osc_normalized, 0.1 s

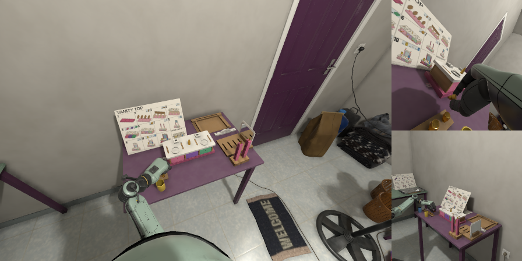R 602 -58 65, 30 -39 -87, 45 -74 49, 4, tips 19 39 148, 21 71 150, 8 54 75, -14 51 67. Base. Head -23 43. Camera 106 -33 805, 67 -29 -69, -40 -92 0

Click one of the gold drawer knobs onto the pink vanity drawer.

[0.004, -0.046, -0.007, 0.045, -0.092, -0.042, 1.00, 0.000, 0.000, 0.000, 0.000, 0.000, 0.000, 0.000, 0.000, 0.000, 0.000, 0.000, 0.000, 0.000, 0.000, 0.000, 0.000, 0.000]
